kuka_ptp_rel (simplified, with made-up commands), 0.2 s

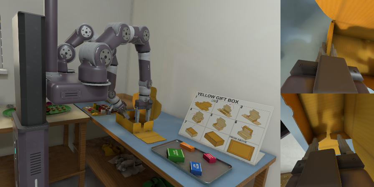R joints -15 49 22 95 0 14 -69, 426 -88 78, 1 0 -100, 99 -12 0, 65. L joints -13 40 68 74 8 -41 -1, 461 118 28, 63 -5 -78, -10 -99 -2, 14. Torso joints 769. Base. Camera -280 -881 435, 64 75 -18, 77 -63 9

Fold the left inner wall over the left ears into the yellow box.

R: GRIP(65.8)
L: PTP_REL {A1 -0.01, A2 -0.05, A3 0.00, A4 0.04, A5 0.01, A6 0.01, A7 0.00}
L: GRIP(12.8)
